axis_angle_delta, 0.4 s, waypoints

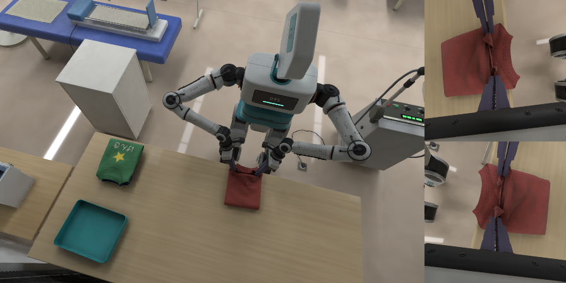R 387 -107 824, 27 36 -89, 95 6 31, 3. L 379 29 823, 32 -32 -89, -95 -7 -31, 3. Base. Camera 896 -133 2100, -45 -9 -89, -25 97 2

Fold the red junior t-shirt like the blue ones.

right position: -0.3 0.0 -0.6; rotation: 0.03 1.00 0.02 1.3; gripper: 0.0
left position: -0.3 0.0 -0.5; rotation: -0.03 1.00 0.02 1.4; gripper: 0.2
base: 0.0 0.0 0.0
